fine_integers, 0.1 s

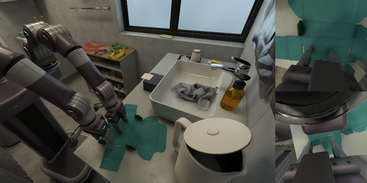R 551 -67 53, 12 10 -99, 99 -4 12, 62. L 584 38 16, 20 -1 -98, -3 -100 0, 58. Base. Camera 816 -294 559, -28 71 -64, 95 31 -7
55105,-6746,5340,22396,21681,2469,6191,58382,3761,1643,31227,-426,3129,5767,0,0,0

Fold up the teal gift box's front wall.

55376,-6615,5609,22338,21632,2562,6191,58032,3779,1254,31148,-552,3186,5770,-8,-3,-3
